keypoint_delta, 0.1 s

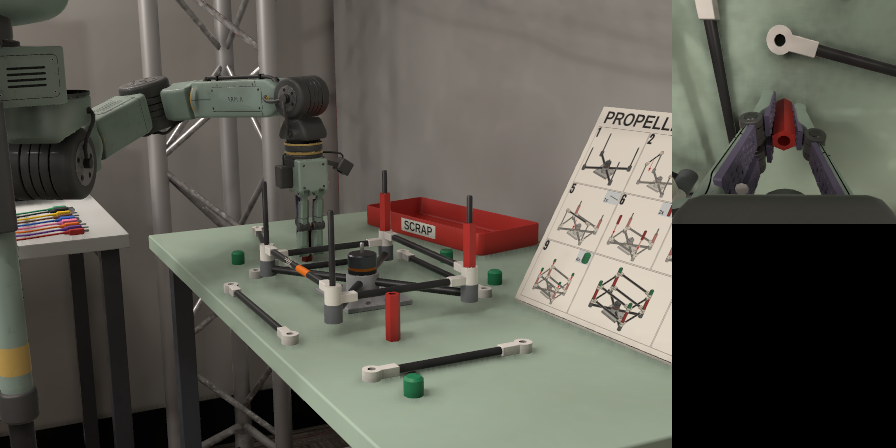R -59 359 1541, 0 100 0, -39 0 92, 16. Base. Camera 389, -1 21 98, 100 3 0

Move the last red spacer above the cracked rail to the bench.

R500500500504500490495500510 B500500500
